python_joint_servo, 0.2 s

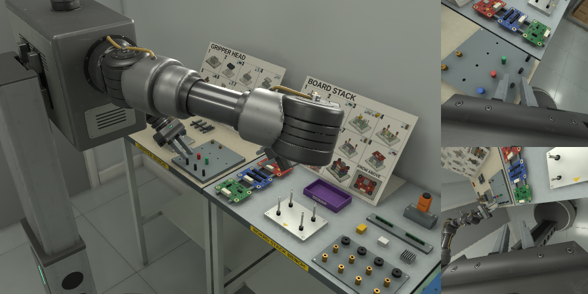R joints 95 74 -118 117 -38 24 -45, 397 -307 1107, 0 71 -71, 0 -71 -71, 22. L joints 48 41 -105 114 -5 -30 -125, 388 76 921, 30 -64 -71, -90 -43 0, 24. Torso joints 928. Base. Camera -270 -1026 1774, 49 68 -54, 80 -60 -1
right.servo_j([1.656, 1.295, -2.061, 2.048, -0.656, 0.423, -0.778])
right.gripper.move(0.022)
left.servo_j([0.845, 0.720, -1.824, 1.987, -0.093, -0.516, -2.185])
left.gripper.move(0.024)
torso.move(0.928)
base.move(0.000, 0.000, 0.000)

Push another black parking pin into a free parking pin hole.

left.servo_j([0.822, 0.709, -1.828, 1.944, -0.071, -0.484, -2.216])
base.move(0.000, 0.000, -0.001)
